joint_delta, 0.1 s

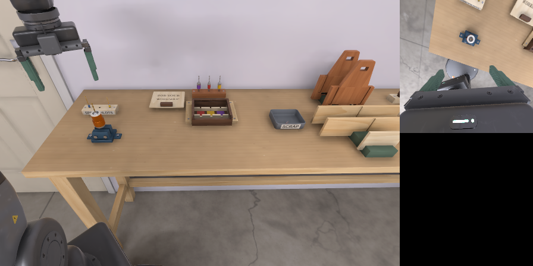R joints 26 10 89 0 81 170, 368 -220 1116, 1 0 -100, -27 -96 0, 110. Torso joints 433. Base. Camera -192 -136 1362, 54 -51 -67, -68 -73 1

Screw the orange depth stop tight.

done
